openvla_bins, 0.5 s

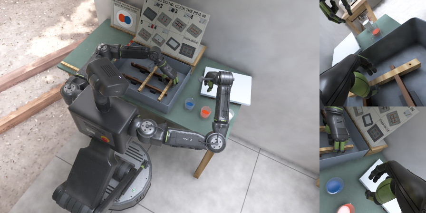R 265 -108 1309, -6 55 83, -5 -84 55, 29, tips 15 25 124, 23 69 125, 6 68 125, -10 40 66, -21 39 59. L 56 -137 1463, -3 58 81, -92 -33 20, 30, tips 15 -24 124, 23 -69 125, 7 -70 126, -10 -41 62, -22 -40 57. Base. Camera 2002, 6 -55 -84

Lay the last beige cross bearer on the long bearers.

128 128 128 128 128 128 76 128 128 128 128 128 128 128 128 128 128 128 128 128 128 128 109 98 89 131 110 100 100 128 128 128 128 128 128 128 128 128 128 128 130 129 129 129 128 128 128
